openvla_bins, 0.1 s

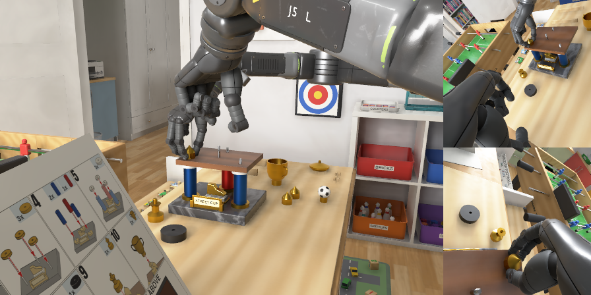R -74 10 928, 0 97 26, -81 15 -56, 16, tips 14 30 124, 24 62 125, 6 61 124, -10 40 61, -21 40 55. L 1 -25 592, 12 94 32, 53 22 -82, 28, tips 16 -17 107, 16 -76 108, 6 -44 74, -10 -40 66, -21 -39 60. Base. Camera 1125, 0 -97 -25

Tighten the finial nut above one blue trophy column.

128 128 128 128 160 136 3 128 129 127 128 128 128 128 128 128 128 128 127 128 128 128 128 128 128 128 128 128 73 128 128 128 128 128 128 128 128 128 128 128 128 128 128 128 128 128 128
